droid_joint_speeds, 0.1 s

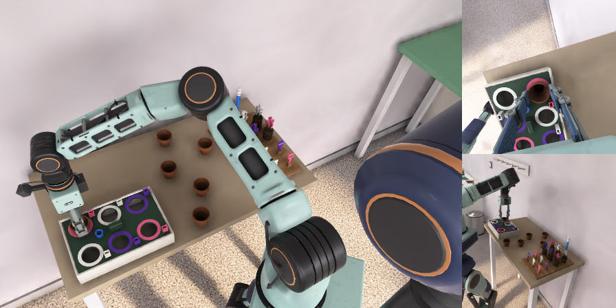R joints -137 -68 -116 88 -65 67 -12, 587 -52 80, 0 0 -100, 72 -70 0, 49. Torso joints 389. Base. Camera 117 355 1018, 13 -63 -77, -96 -28 7

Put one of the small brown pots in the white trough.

[-0.01, -0.02, -0.02, 0.00, -0.02, -0.02, 0.00, 0.68, 0.000, 0.000, 0.000, 0.00]
